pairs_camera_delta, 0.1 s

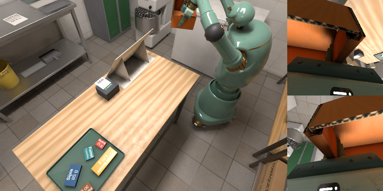R 299 -688 1224, -35 45 82, -20 82 -54, 13. L 249 -492 1075, -39 52 76, -19 76 -61, 13. Base. Camera 911, 0 -59 -81

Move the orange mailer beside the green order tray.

R: position x=-1 y=+1 z=+0 rotation rx=+0.4 ry=+0.5 rz=+0.5 grip=-4 | L: position x=+0 y=-1 z=+0 rotation rx=+0.2 ry=+0.1 rz=-0.1 grip=-4 | base forward=+16 left=-32 turn_left=+2.9
